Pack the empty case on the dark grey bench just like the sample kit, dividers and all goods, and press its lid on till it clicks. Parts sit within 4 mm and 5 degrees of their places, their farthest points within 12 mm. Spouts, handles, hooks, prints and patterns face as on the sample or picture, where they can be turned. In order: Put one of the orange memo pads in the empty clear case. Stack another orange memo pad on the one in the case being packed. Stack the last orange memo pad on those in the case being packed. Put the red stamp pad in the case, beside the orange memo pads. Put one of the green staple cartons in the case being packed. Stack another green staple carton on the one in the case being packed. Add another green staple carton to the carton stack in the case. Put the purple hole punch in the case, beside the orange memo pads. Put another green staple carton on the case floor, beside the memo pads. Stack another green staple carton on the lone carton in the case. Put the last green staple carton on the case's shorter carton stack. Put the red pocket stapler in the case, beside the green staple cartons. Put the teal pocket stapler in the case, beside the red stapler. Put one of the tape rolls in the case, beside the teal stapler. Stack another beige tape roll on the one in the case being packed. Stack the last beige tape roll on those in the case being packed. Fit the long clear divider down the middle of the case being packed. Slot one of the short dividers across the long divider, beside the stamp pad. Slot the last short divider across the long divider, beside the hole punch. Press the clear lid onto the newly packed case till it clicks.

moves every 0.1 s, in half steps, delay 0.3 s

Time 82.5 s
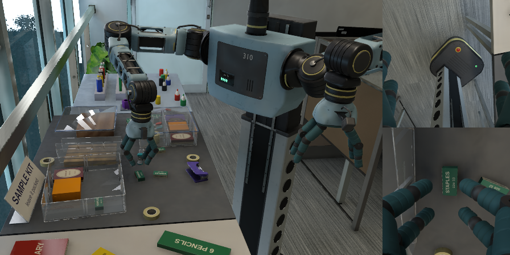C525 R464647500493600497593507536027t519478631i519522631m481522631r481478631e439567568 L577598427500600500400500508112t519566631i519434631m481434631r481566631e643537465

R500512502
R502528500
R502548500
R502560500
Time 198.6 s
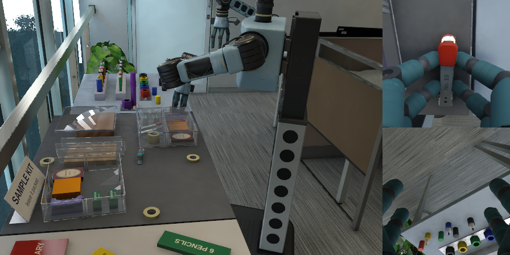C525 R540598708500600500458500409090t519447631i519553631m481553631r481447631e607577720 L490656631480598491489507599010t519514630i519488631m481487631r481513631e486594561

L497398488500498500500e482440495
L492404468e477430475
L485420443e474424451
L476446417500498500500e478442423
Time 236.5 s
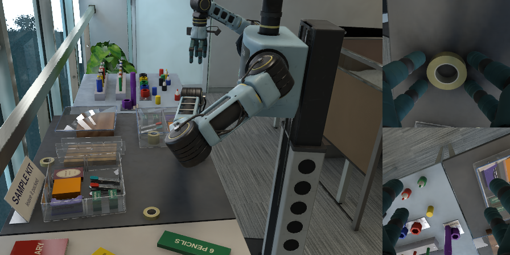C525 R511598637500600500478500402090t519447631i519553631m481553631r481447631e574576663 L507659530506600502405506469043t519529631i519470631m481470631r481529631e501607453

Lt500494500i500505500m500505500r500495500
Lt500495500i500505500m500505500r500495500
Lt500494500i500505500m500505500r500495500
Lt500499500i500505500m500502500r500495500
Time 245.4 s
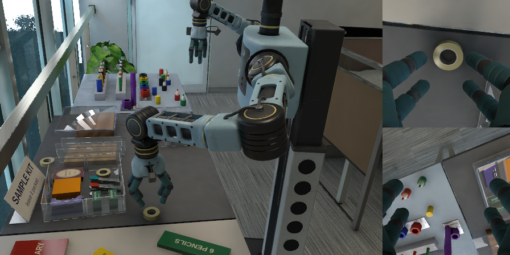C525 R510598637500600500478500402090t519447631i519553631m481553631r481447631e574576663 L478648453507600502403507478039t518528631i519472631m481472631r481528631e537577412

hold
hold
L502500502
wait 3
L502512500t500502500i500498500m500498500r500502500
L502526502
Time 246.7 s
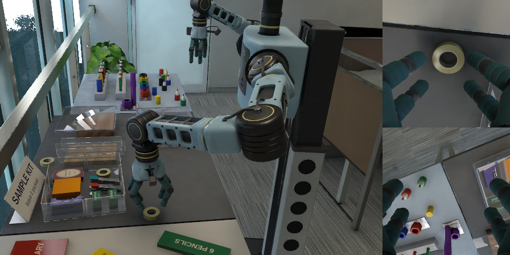C525 R511598637500600500478500402090t519447631i519553631m481553631r481447631e574576663 L478652453507600502403507478043t518529631i519471631m481471631r481529631e536579412

L502512500
hold
hold
hold
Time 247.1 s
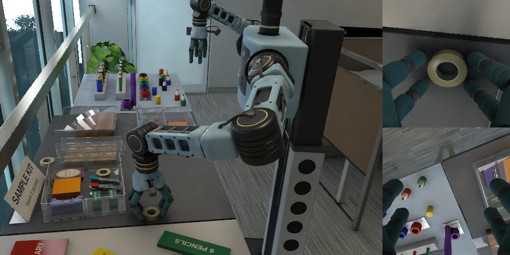C525 R510598637500600500478500402090t519447631i519553631m481553631r481447631e574576663 L478659453507600502403507478043t518529631i519471631m481471631r481529631e535580413

Lt500496500i500505500m500505500r500496500
hold
Lt500496500m500505500r500496500
Lt500496500i500505500m500505500r500496500
Lt500496500i500505500m500505500r500496500
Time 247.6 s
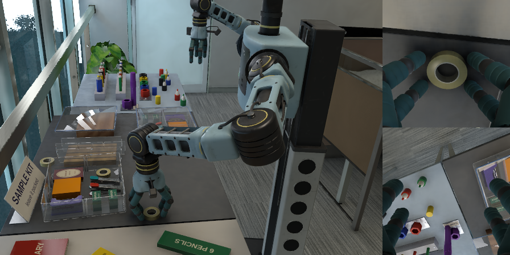C525 R511598637500600500478500402090t519447631i519553631m481553631r481447631e574576663 L478659453506600502403507477039t518528631i519472631m481473631r481528631e535580413

Lt500496500m500505500r500496500
Lt500499500i500505500m500505500r500496500
Lt500501500i500499500m500500499r500496500
Lt500499500i500503499m500503499r500498500
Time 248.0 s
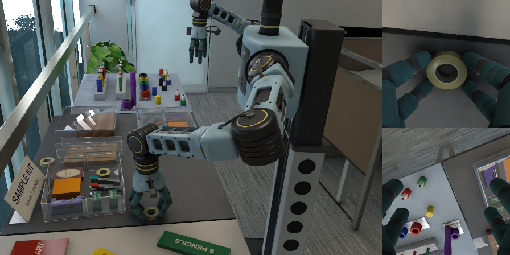C525 R511598637500600500478500402090t519447631i519553631m481553631r481447631e574576663 L478659453506600502403507478030t518523631i519477631m481478631r481525631e535580413

Lt500494498i500508497m500508497r500492498
Lt500490497i500514495m500514495r500487496
Lt500490497i500515495m500515495r500485495
L502494500r500486496
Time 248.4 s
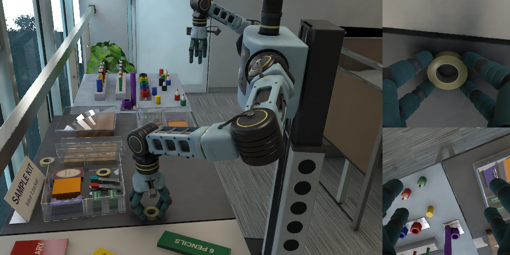C525 R511598637500600500478500402090t519447631i519553631m481553631r481447631e574576663 L478659453506600502403507477029t518524631i519478631m481479631r481524631e535580413

L502482500i500513496
L502462500m500513496
L502438500
L498422504
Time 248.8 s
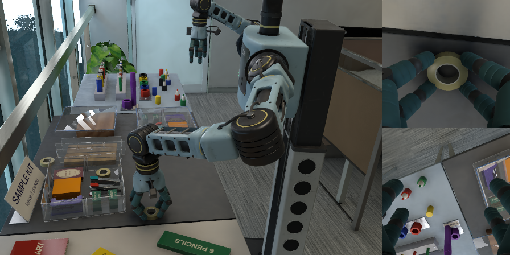C525 R511598637500600500478500402090t519447631i519553631m481553631r481447631e574576663 L478659453507600502403507478026t519522630i519480630m481481630r481522630e535580413

L492414510
L481424523
L464444540
L445466561
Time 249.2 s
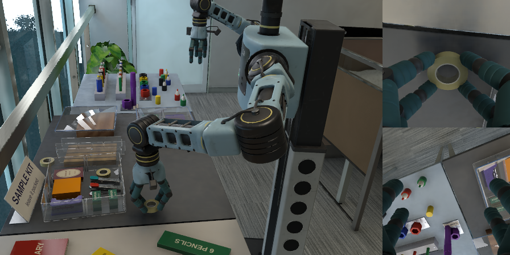C525 R511598637500600500478500402090t519447631i519553631m481553631r481447631e574576663 L478650454506600501403507477024t519521630i519481630m481482630r481521630e537578412

L426484582500498500500e400538547
L409492602
L396496615
L390498623
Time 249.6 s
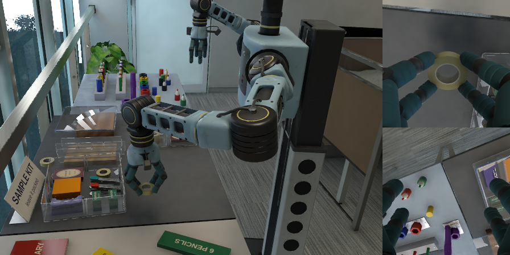C525 R511598637500600500478500402090t519447631i519553631m481553631r481447631e574576663 L472641460507600501403507478024t519521630i519481630m481482630r481521630e528581416

L388498627
L392500623
L402500613
L417506596
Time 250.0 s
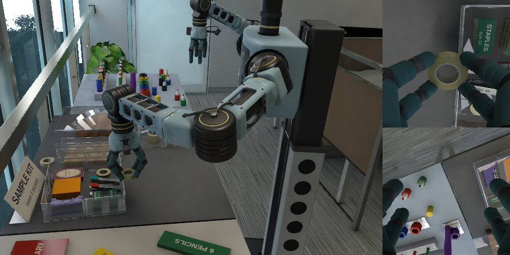C525 R510598637500600500478500402090t519447631i519553631m481553631r481447631e574576663 L455641478508600501403508477024t519521630i519481630m481482630r481521630e508587430

L434514575
L453526552
L472534531500498502500
L487532513
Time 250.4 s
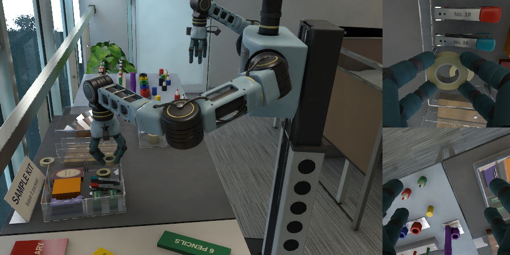C525 R510598637500600500478500402090t519447631i519553631m481553631r481447631e574577663 L440641495508600501403508477024t519521630i519481630m481482630r481521630e495589448

L496522504
hold
hold
hold
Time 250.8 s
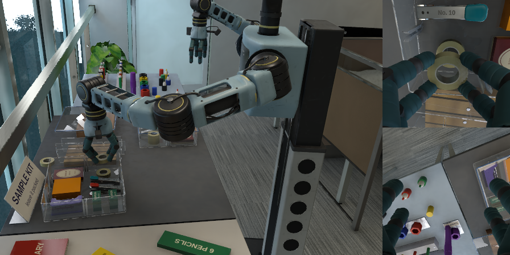C525 R511598637500600500478500402090t519447631i519553631m481553631r481447631e574577663 L435646501508600501403508476024t519521630i519481630m481482630r481521630e492590454

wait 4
L502498496
hold
hold
hold
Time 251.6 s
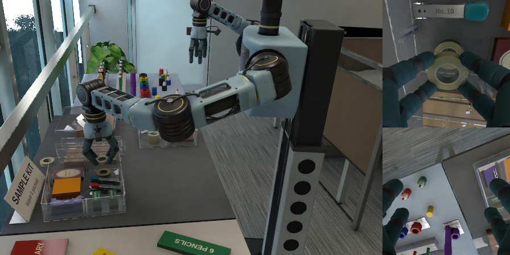C525 R511598637500600500478500402090t519447631i519553631m481553631r481447631e574577663 L435647501507600501403507476024t519521630i519481630m481482630r481521630e493590454

L502510498i501512496m501512496r501488496
L502520500
L502536500i501512496m501512496r501488496
L502544500i501512496m501512496r501488496
L502542498i501512496m501512496r501488496
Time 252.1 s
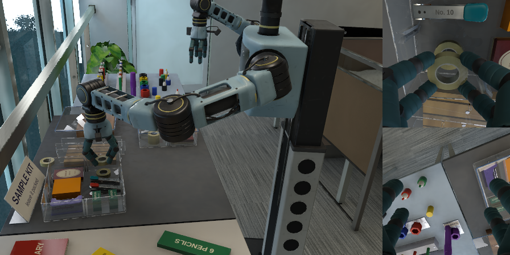C525 R511598637500600500478500402090t519447631i519553631m481553631r481447631e574577663 L435647501507600501403507476024t519521630i519481630m481482630r481521630e493591454

L502532498i501512496m501512496r501488496
L502518498502502502500i501512496m501512496r501488496
Li501512496m501512496r501488496
Li502512496m502512496r502488496
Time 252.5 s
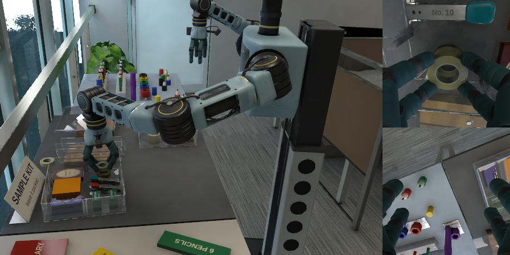C525 R510598637500600500478500402090t519447631i519553631m481553631r481447631e574577663 L435654501507600501403507476024t519521630i519481630m481482630r481521630e493593455

L502500498500500500500i502512496m502512496r502488496
Li502512496m502512496r502488496
Li502512496m502512496r502488496
Lt499494498i501509497m501509497r501491497
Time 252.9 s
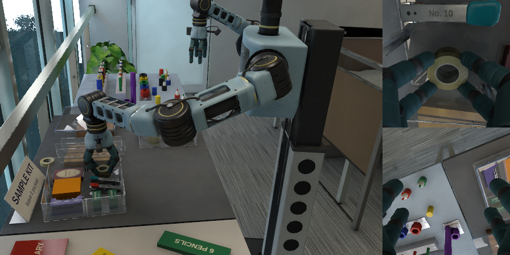C525 R511598637500600500478500402090t519447631i519553631m481553631r481447631e574577663 L435655501507600502403507477024t519521630i519481630m481482630r481521630e493593455

Lt500498499i500503499m500503499r500497499
Lt500501500i500499500m500499500r500501500
Lt500503500i500497500m500497500r500503500
Lt500504500i500496500m500496500r500504500
hold
